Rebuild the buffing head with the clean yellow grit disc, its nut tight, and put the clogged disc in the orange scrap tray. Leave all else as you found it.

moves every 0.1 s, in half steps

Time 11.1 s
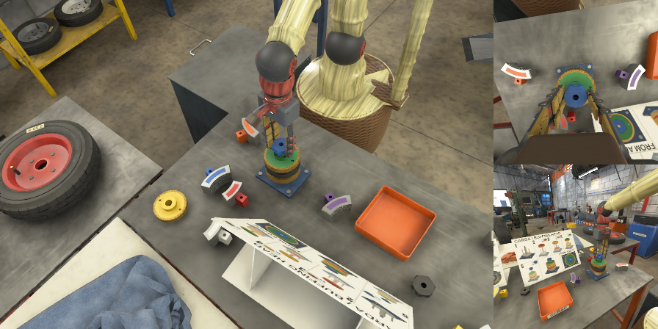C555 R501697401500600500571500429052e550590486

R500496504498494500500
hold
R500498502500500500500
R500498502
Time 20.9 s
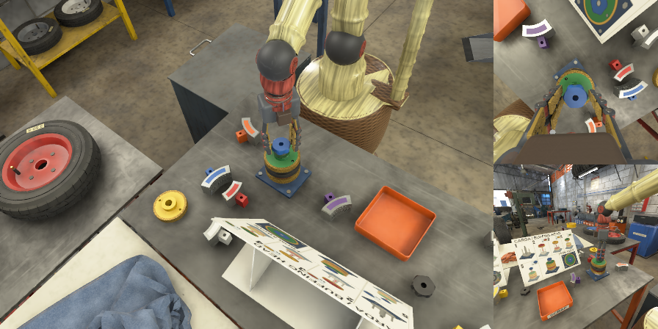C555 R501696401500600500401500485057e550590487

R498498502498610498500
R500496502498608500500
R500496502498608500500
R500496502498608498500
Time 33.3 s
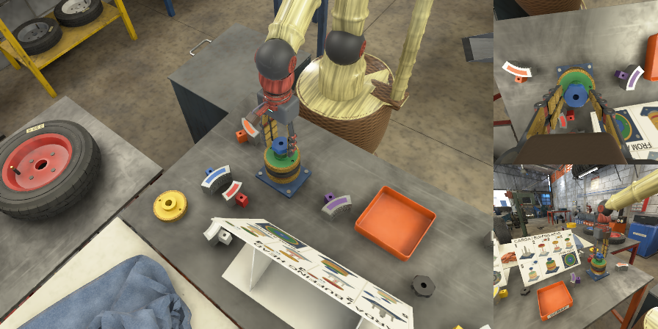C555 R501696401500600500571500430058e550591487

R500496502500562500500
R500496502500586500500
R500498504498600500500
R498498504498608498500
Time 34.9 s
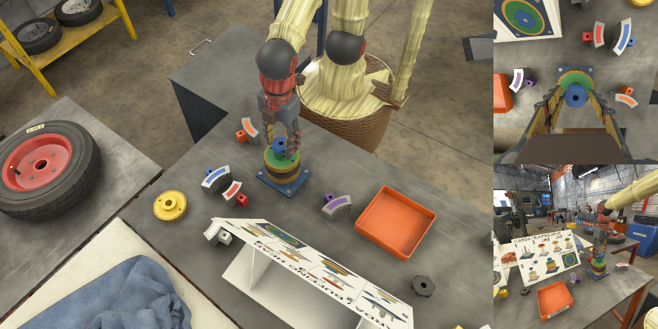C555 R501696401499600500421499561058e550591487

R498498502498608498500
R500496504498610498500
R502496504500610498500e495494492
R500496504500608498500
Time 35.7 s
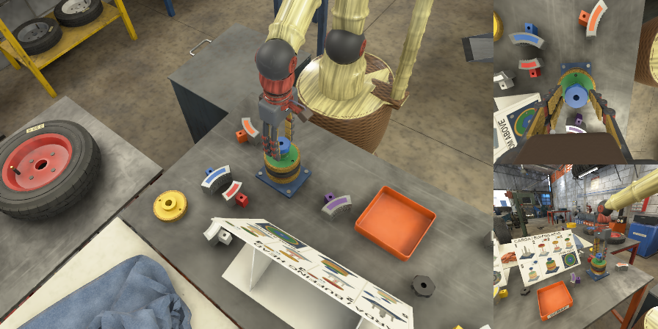C555 R501696401500600500573500569058e550591487

R498496502498604500477
R500498504500576500500
R502498504500542500500
R500496502500518500500
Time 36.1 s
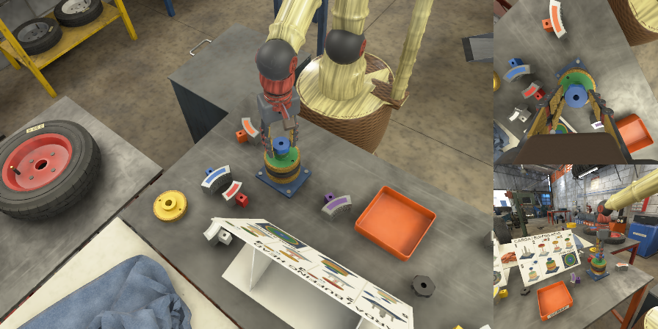C555 R501696401499600500596500527050e550591487

hold
hold
hold
hold
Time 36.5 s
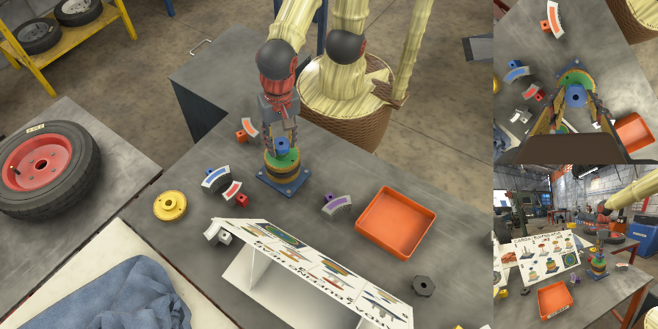C555 R501696401500600501597500526044e550591487

hold
R498496502498468500500
R498496502500436500500
R498496502500414500500
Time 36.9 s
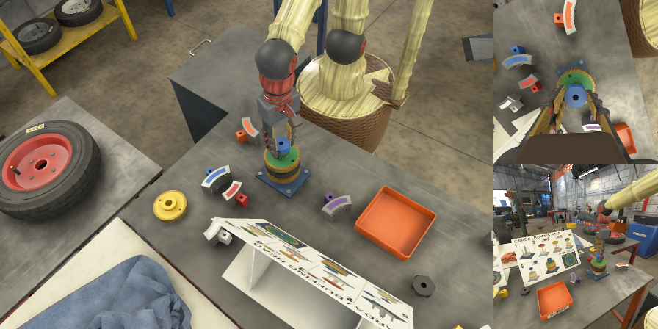C555 R501696401500600500584500554043e550591487

R498496502500400502500
R498496502500392502500
R498496502500392502500
R496496502500392502500
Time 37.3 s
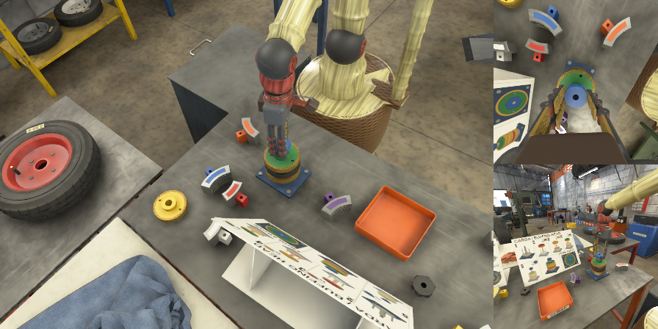C555 R501696401500600500523500597043e550591487

R496496502500392502500
R496496502500390502500
R496496502502390502500
R496496500502392504500
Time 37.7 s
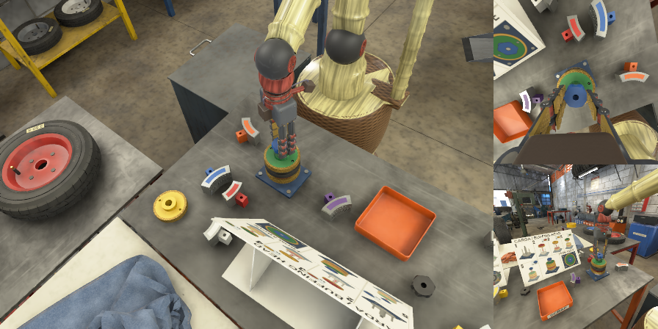C555 R501696401501600500446500584043e550591487

R498496500500392504500
R498496502500392502500
R498496502500390502500
R498496502500390502500
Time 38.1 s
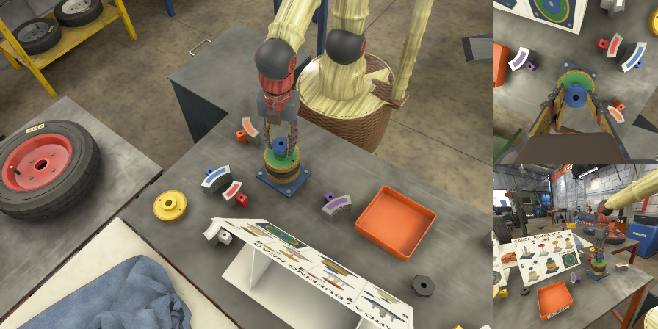C555 R501696401501600500402501520043e550591487

R498496502500392502500
R498496502500392504500
R498496502500392504500
R498496502500392504500
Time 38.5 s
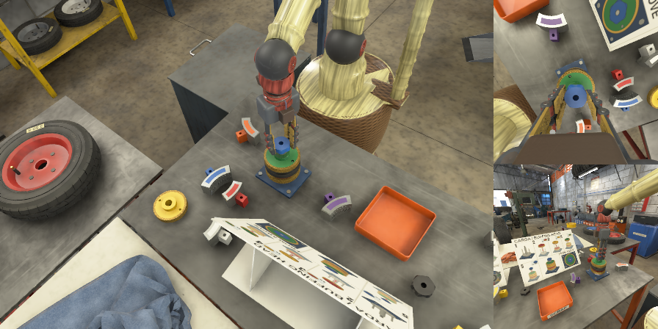C555 R501696401501600501417501445043e550591487

R498496502500392502500
R498496502498392502500
R498496502498398502500
R498496502500426502500
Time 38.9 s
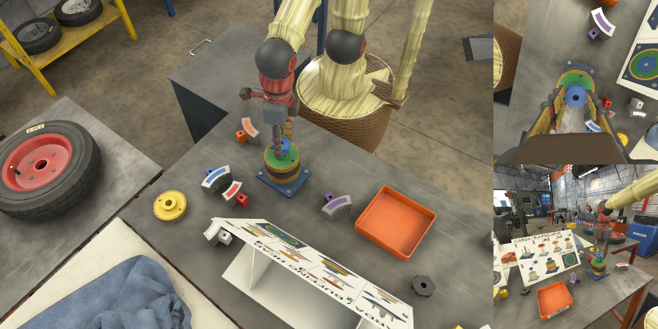C555 R501696401500600500477500403043e550591487

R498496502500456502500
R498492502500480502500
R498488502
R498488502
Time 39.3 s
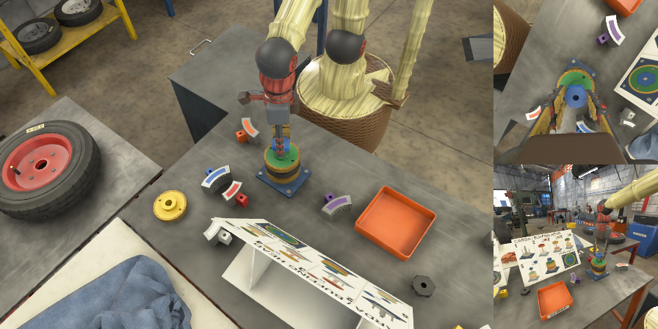C555 R501695401500600501491501400043e550591487

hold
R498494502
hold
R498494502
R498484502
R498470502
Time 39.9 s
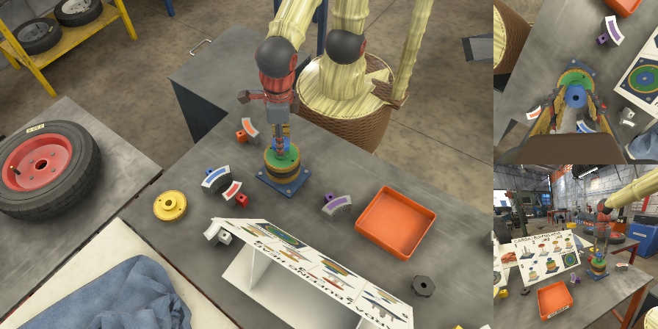C555 R501694401500600501490501400043e550591488

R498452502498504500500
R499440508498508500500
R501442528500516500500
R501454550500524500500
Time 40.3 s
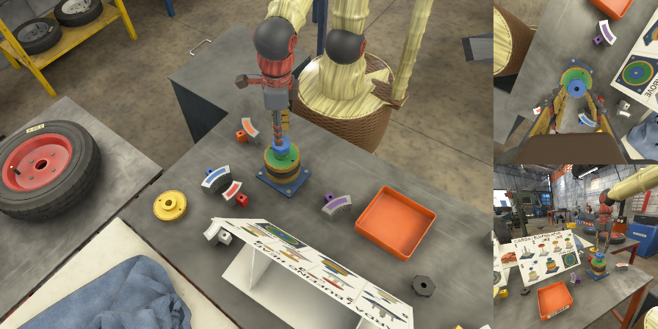C555 R501683403499600500484500401044e553589492

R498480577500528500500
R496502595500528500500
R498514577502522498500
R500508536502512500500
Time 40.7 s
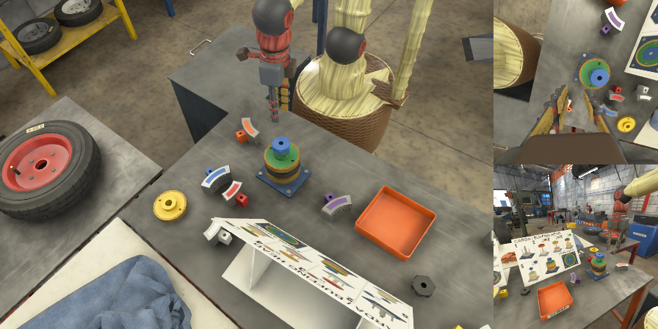C555 R501682420500600499466499406035e560589504

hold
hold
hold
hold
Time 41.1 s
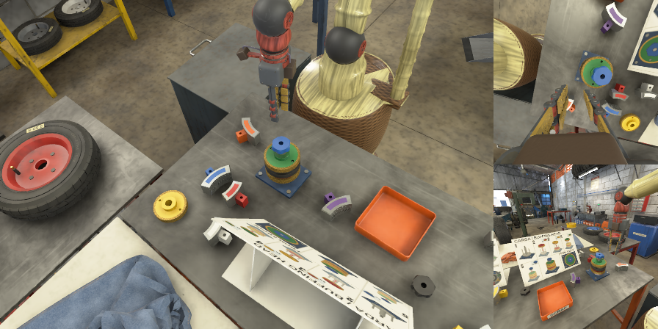C555 R500683420499600500464500407035e560589504

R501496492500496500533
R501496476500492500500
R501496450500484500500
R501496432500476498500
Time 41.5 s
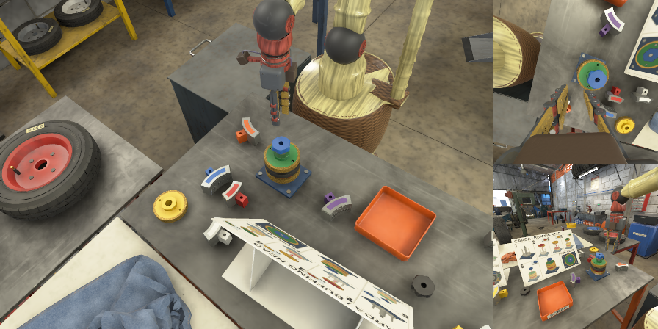C555 R501682416499600500468500405035e557589500

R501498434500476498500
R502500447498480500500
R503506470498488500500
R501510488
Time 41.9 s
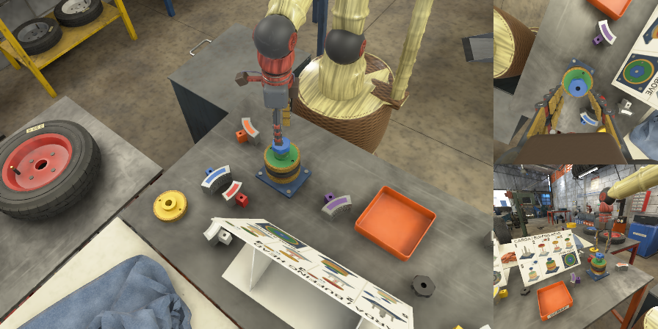C555 R501683402500600501484501401060e552589491

R500510496
R500506500
R500502502498500500500
hold
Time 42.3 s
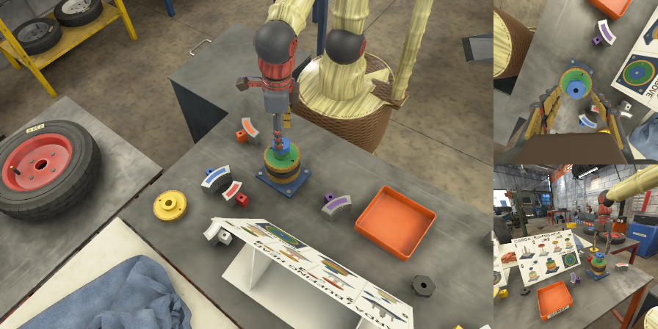C555 R501685401500600500484500401068e552590490

hold
R500506502
R500518502500498500500
R500530502
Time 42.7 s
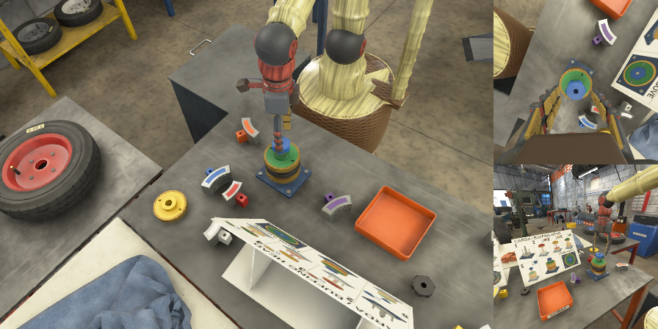C555 R501687401500600500485500401068e551590489

R498536502
R498532502
R500522502498500500466
R500510502
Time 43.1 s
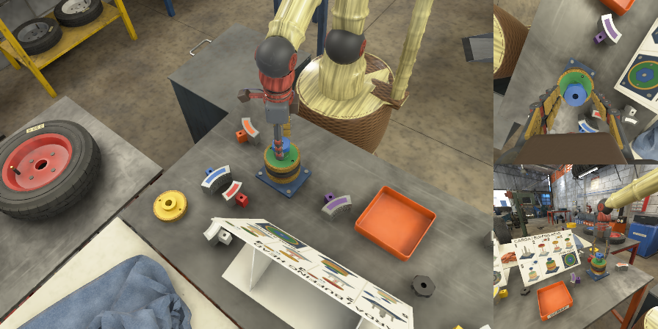C555 R501695401500600500485500401068e550591488

R500504504
hold
hold
hold
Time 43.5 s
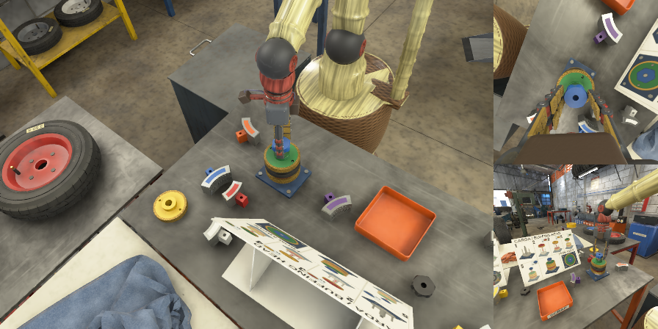C555 R501696401500600500485500401047e550591488

hold
hold
hold
hold
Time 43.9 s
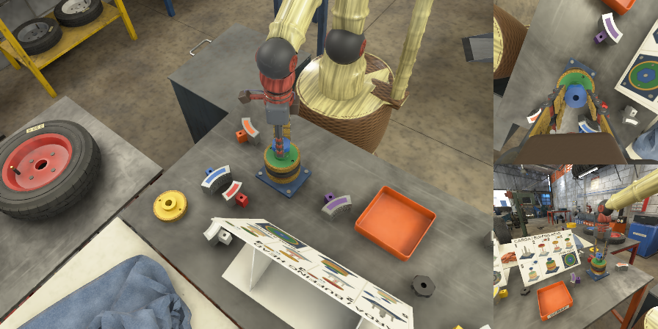C555 R501696401500600500485500401043e550591488

hold
R500492502
R500490502
R500486502
hold
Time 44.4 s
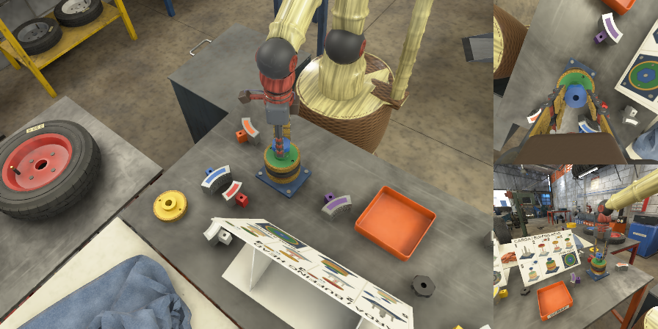C555 R501695401500600500485500401043e551591488

hold
R500498502502486500500
R498506502502468500500
R498504502500442500500
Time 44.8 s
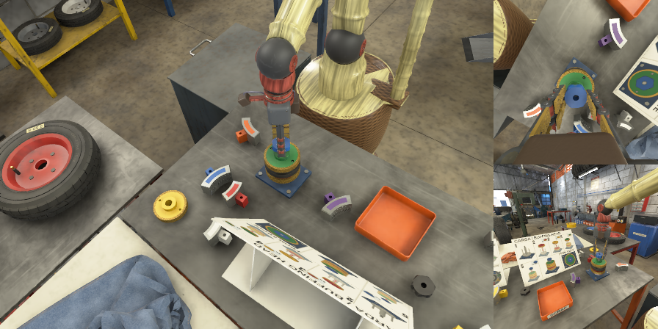C555 R501695401500600501502501400043e550591487

R500498502498420500500
R500496502500414500500
R500496502500424500500
R500492502500452500500
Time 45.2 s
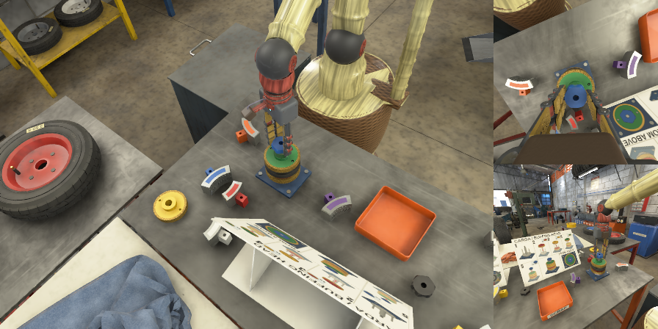C555 R501695401500600500556500417043e550591487

R500488502498478500500
R500490502498492500500
hold
R498496502500500500500
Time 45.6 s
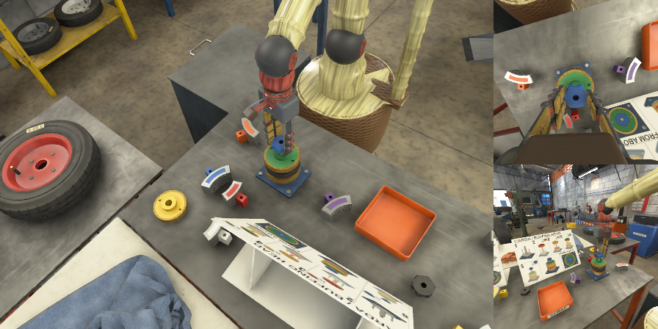C555 R501694401500600500561500421043e550591488

hold
R500494502
R500484502
R500468504
